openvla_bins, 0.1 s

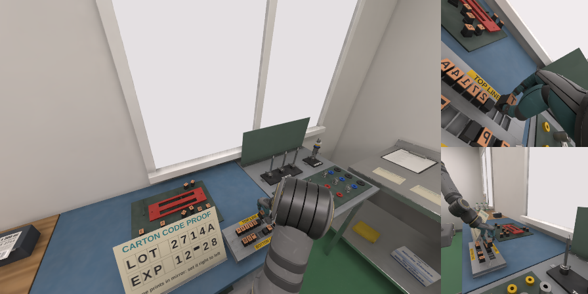R 191 303 751, 0 82 57, -41 -52 75, 9, tips 13 24 104, 13 53 105, 6 37 53. Base. Head -26 31. Camera 742, 0 -85 -52

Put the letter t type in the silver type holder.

128 128 128 129 128 128 0 128 128 128 128 128 128 128 128 128 128 128 128 128 128
